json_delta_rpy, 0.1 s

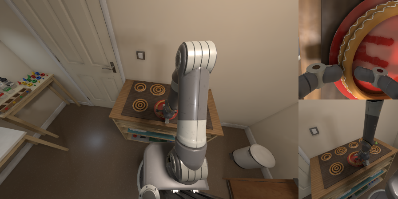R 455 -3 42, 20 -3 -98, 97 -12 20, 17, tips 0 -21 158, 30 110 168, 0 19 160, -30 109 169. Base. Camera 15 157 872, 61 0 -79, 0 -100 0

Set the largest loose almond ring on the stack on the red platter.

{"arm": {"position": {"x": 0.1, "y": 0.0, "z": 3.7}, "grip": 0.12, "index": {"index_x": 0.0, "index_y": 3.1, "index_z": -2.7}, "ring": {"ring_x": 0.0, "ring_y": 4.8, "ring_z": -3.4}}}
